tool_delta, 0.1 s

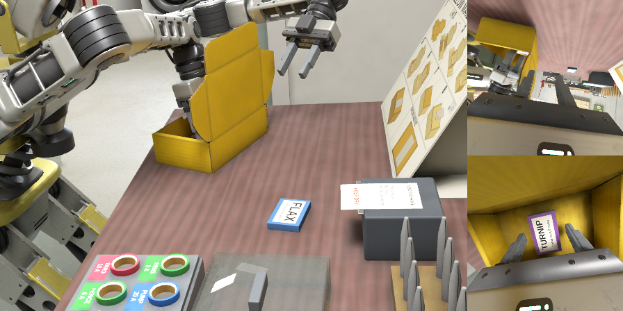R -89 520 1239, 20 97 -13, -54 0 -84, 78. L 85 427 1305, -49 58 -65, 80 0 -60, 42. Base. Camera 1377, -4 42 90, 100 9 0

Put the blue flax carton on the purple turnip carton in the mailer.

R501513449500500501500 L500500500
